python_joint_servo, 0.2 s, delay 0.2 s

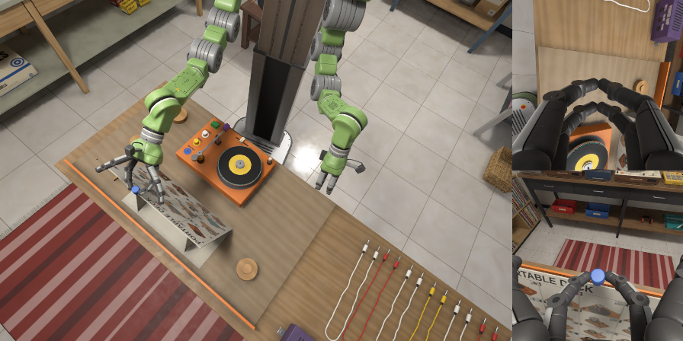R joints -5 35 43 34 155 67 -100, 848 -141 352, 82 -4 -57, -4 -100 1, 126, tips 18 -98 131, 18 104 128, -18 17 149, -18 -17 150. L joints 20 -7 72 63 134 128 -76, 568 386 271, 40 13 -91, 91 -20 37, 0, tips 19 7 146, 18 -6 146, -18 -6 146, -18 6 146. Torso joints 827. Base. Camera 1008 228 1114, -43 -8 -90, -38 92 10
right.servo_j([-0.089, 0.603, 0.759, 0.590, 2.699, 1.169, -1.751])
right.gripper.move(0.126)
right.move_thumb(0.018, -0.098, 0.131)
right.move_index(0.018, 0.104, 0.128)
right.move_middle(-0.018, 0.017, 0.149)
right.move_ring(-0.018, -0.017, 0.150)
left.servo_j([0.349, -0.121, 1.254, 1.092, 2.343, 2.241, -1.326])
left.gripper.move(0.000)
left.move_thumb(0.019, 0.007, 0.146)
left.move_index(0.018, -0.006, 0.146)
left.move_middle(-0.018, -0.006, 0.146)
left.move_ring(-0.018, 0.006, 0.146)
torso.move(0.827)
base.move(0.000, 0.000, 0.000)

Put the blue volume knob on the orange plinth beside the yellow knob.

right.servo_j([-0.118, 0.617, 0.752, 0.581, 2.665, 1.171, -1.727])
right.move_index(0.018, 0.104, 0.127)
right.move_middle(-0.018, 0.007, 0.147)
right.move_ring(-0.018, -0.007, 0.147)
left.servo_j([0.386, -0.097, 1.227, 1.077, 2.382, 2.218, -1.337])
left.move_thumb(0.019, 0.005, 0.145)
left.move_index(0.018, -0.003, 0.145)
left.move_middle(-0.018, -0.002, 0.144)
left.move_ring(-0.018, 0.003, 0.144)
base.move(0.004, 0.035, 0.096)
